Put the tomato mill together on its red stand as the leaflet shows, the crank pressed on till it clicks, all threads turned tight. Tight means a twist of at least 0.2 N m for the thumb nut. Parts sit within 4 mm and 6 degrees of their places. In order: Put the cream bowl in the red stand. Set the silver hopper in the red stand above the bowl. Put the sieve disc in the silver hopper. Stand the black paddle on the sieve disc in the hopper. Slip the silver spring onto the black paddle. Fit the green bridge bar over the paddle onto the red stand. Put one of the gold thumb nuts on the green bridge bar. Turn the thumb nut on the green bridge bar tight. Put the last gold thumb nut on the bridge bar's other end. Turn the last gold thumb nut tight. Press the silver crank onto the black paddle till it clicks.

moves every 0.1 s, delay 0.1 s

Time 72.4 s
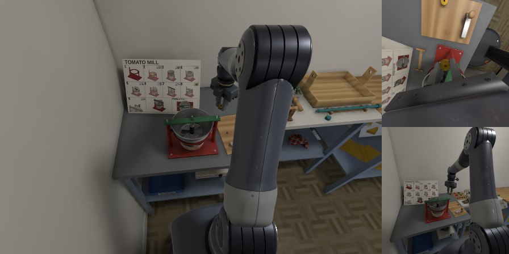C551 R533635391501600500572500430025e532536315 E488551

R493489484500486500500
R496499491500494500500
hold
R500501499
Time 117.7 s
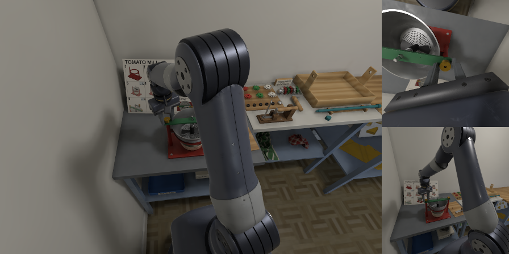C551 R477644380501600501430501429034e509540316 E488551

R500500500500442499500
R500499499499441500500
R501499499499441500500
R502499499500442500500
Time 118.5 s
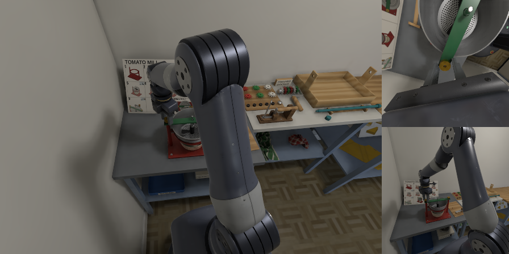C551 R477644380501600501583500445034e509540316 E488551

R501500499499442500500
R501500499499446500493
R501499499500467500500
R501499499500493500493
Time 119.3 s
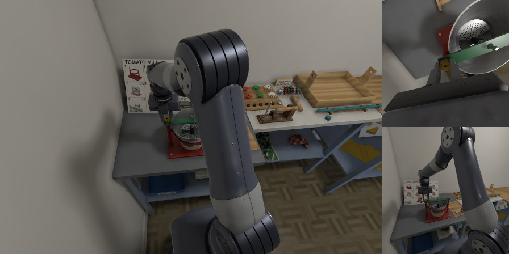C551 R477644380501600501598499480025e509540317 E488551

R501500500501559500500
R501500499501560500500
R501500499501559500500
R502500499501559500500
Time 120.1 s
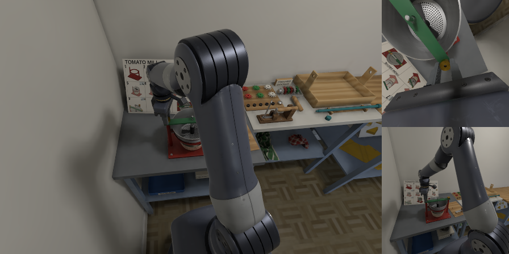C551 R477644380501600500460501408024e509540317 E488551

R502500498501559500500
R502500498501559500500
R502500498501559500500
R501500498501559500500
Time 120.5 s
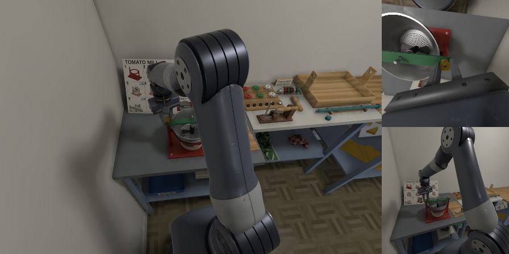C551 R477644380501600501404501473024e509540317 E488551

R501500498500559500500
R501500498500558500500
R501500498501558500500
R501500498501559500500
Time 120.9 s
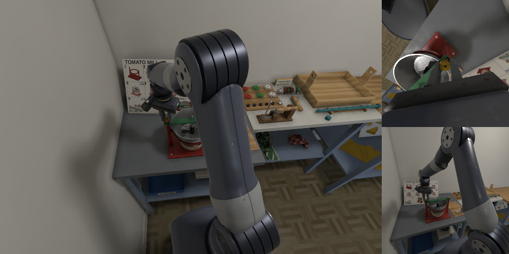C551 R477644380501600500418501558024e509540317 E488551

R500500498501559500500
R500500498501559501500
R500500498501559501500
R500500498501559501500
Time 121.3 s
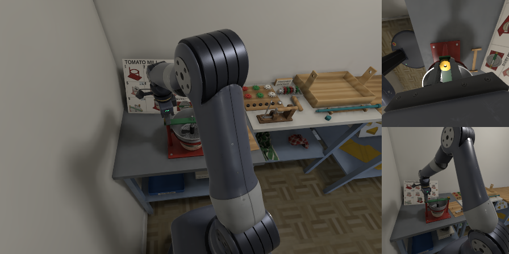C551 R477644380501600500493500600024e509540317 E488551

R500500499501559501500
R500500499501555500510
R500500499501534500500
R500500499501513500500
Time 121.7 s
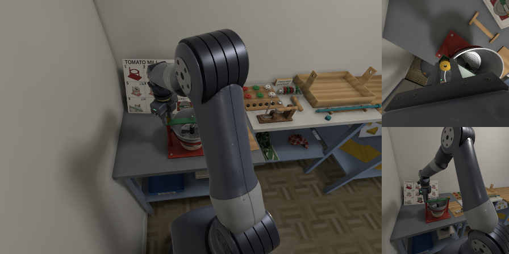C551 R477644380501600500568499573031e509540317 E488551

hold
R501499500
hold
hold
hold
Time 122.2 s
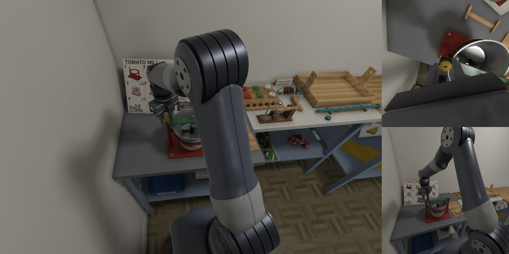C551 R477644380501600501572499570034e509540317 E488551

R501499499
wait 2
R501499500500475500500
R501499500500451500500
R501499500499442500500
R501499499499441500500
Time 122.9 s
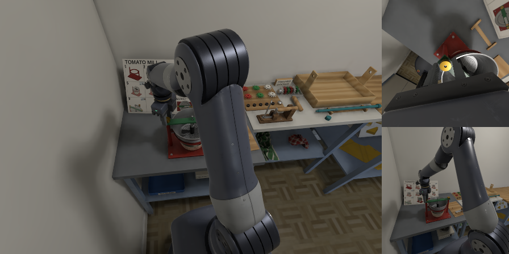C551 R477644380501600501521499598034e509540317 E488551

R501499499500442500500
R501499499500441500500
R501499500499441500500
R501499500499441500500
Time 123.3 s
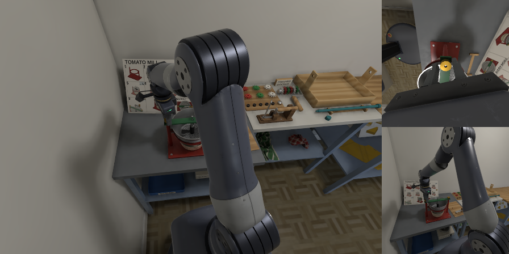C551 R477644380501600501437500578034e509540317 E488551

R501500499500441500500
R501500499500441500500
R501499499500441499500
R501499500499441499500
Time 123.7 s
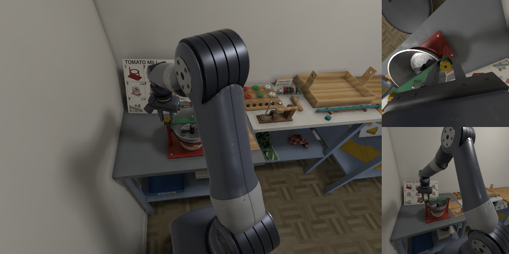C551 R477644380501600501400501500034e509540317 E488551

R500499499499441500500
R501500499499442500500
R501500499500441500500
R501499500500440500500
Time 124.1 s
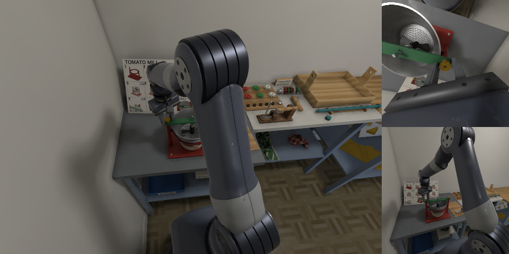C551 R477644380501600501436501423034e509540317 E488551

R501499499500441500500
R501499499500441500500
R501499499500441500500
R501499500500440499500
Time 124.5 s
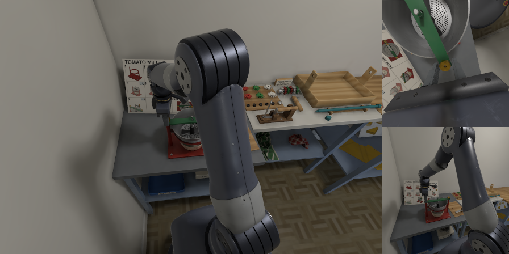C551 R477644380501600501521501402034e509540316 E488551

R501500500500442499500
R501500500499441500500
R501499499499441500500
R501499499500441500500
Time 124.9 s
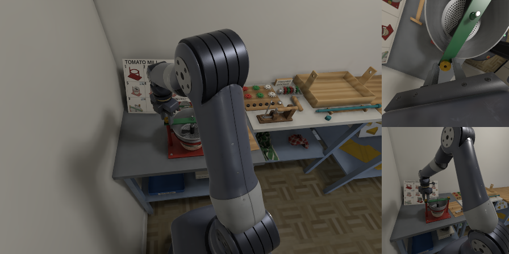C551 R477644380501600500588499453034e509540317 E488551

R501499499500440500500
R501499499500444500493
R501499500500466500500
R501500499500493500493
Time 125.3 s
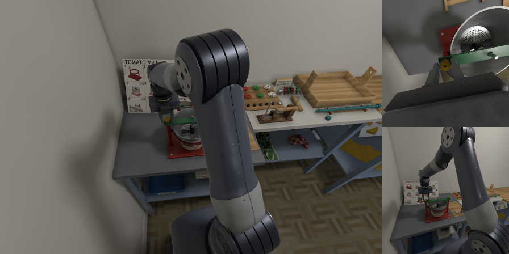C551 R477644380501600501597499526027e509540317 E488551

R501500499500524500493
R501500499500548500500
R501500500501558500500
R501500500501559500493
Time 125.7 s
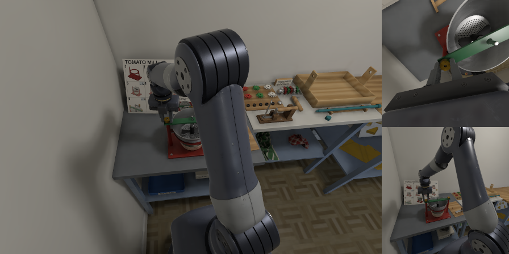C551 R477644380501600501595499469025e509540317 E488551

R501500500501560500504
R501500500501560500500
R501500500501558500500
R501500499501559501500
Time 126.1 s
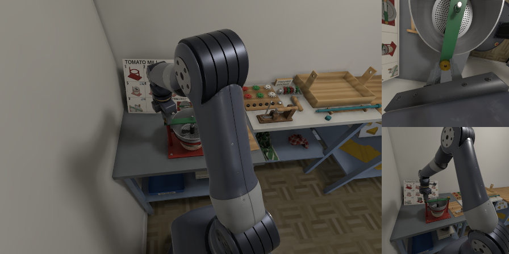C551 R477644380501600500536500407024e509540317 E488551

R501500499501560501500
R502500499501559500500
R502500499501559500500
R502500499501560500500
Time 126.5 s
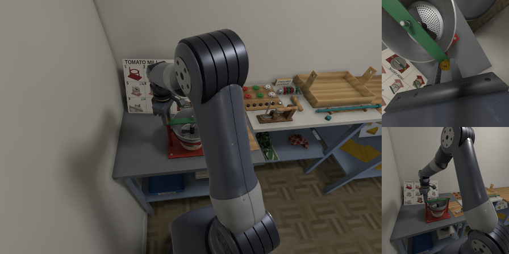C551 R477644380501600500449501414024e509540317 E488551

R501500499501559500500
R501500499501558500500
R501500499501558500500
R501500499501559500500
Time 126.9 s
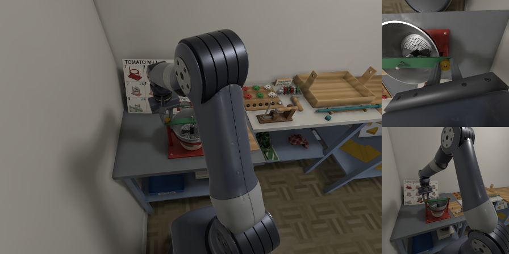C551 R477644380501600500401501485024e509540317 E488551

R501500498501560500500
R501500498501559500500
R501500498501559500500
R501500499501559500500
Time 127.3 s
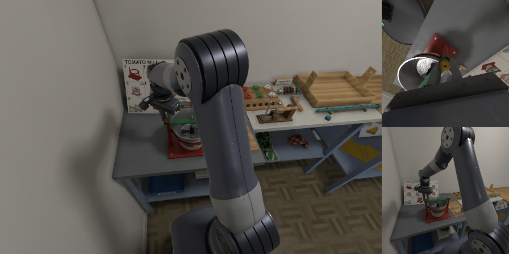C551 R477644380501600500427501568024e509540317 E488551

R500500499501559500500
R500500499501559501500
R500500499501560501500
R500500499501559500500
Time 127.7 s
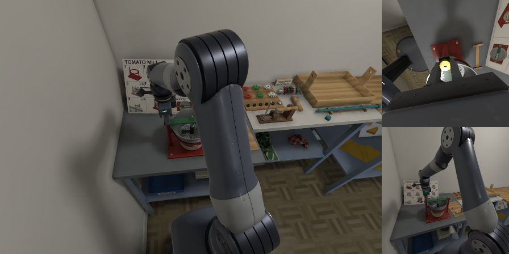C551 R477644380501600500507500600024e509540317 E488551

R500500499501559500500
R500500499501556500510
R500500500501536500500
R500500500501513500500
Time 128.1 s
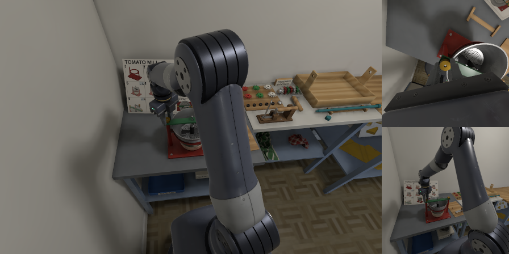C551 R477644380501600500573499569034e509541317 E488551

hold
hold
hold
hold
R502499499500475500500
